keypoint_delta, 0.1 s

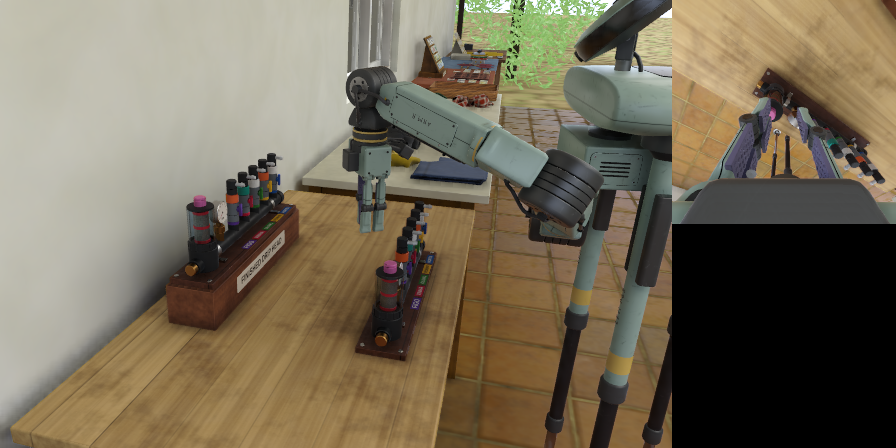R 67 398 1047, 1 100 0, -34 0 94, 34. Base. Camera 1459, 1 36 93, 100 -2 0

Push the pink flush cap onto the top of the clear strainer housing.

R483494505498501499498501499 B500500500
